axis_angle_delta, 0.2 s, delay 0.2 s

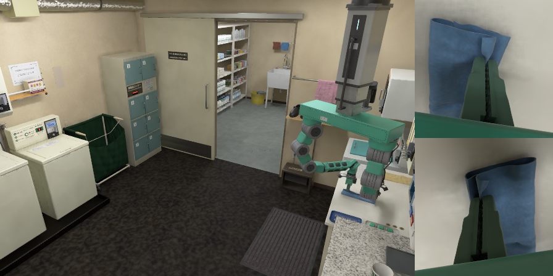R 400 -99 10, 0 0 -100, -93 -35 0, 2. L 345 60 10, 0 0 -100, 94 35 0, 2. Base. Camera -1705 -918 1359, 52 75 -40, 82 -57 0

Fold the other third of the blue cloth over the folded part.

right position: 0.2 0.1 -0.3; rotation: 0.88 -0.47 0.09 0.1; gripper: 0.0
left position: 0.3 0.2 -0.2; gripper: 0.0
base: 0.0 0.0 0.0
